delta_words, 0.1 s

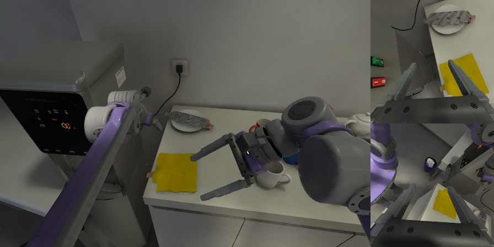R 36 358 246, -73 68 5, -23 -31 92, 80. L -142 463 547, 7 81 58, 96 10 -26, 80. Camera 854, 0 64 77, 100 0 0

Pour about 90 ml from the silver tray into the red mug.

R left 39 down 32 away 10 tipaway 8 ccw 10 tipright 1 L left 23 up 22 near 42 tipnear 1 ccw 2 tipleft 2
